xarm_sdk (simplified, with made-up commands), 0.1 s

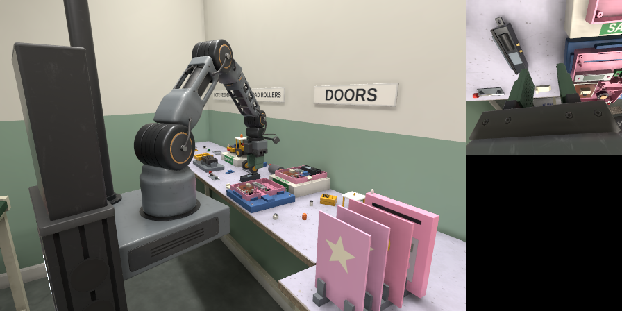R 521 145 90, 0 -1 -100, -11 -99 1, 38. Base. Camera -227 -613 385, 62 75 -23, 77 -64 -2
arm.set_servo_cartesian([521.3, 145.1, 89.7, 179.6, 0.0, -6.3])
arm.set_gripper_position(340)
base.move(0.0, 0.0, 0.0)

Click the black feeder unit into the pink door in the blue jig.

arm.set_servo_cartesian([541.9, 184.7, 82.4, 180.2, -0.3, -4.9])
